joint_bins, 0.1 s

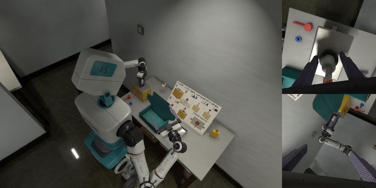R joints -23 34 50 136 -54 74 -69, 321 -229 376, 47 88 -7, -83 41 -38, 128. L joints 80 26 -74 69 -103 97 -29, 573 181 172, 0 0 -100, 93 36 0, 65. Torso joints 380. Base. Camera -198 -530 1252, 47 44 -76, 68 -73 0

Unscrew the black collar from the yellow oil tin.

128 128 128 128 128 128 128 255 129 128 126 128 130 127 88 129 128 128 128 128
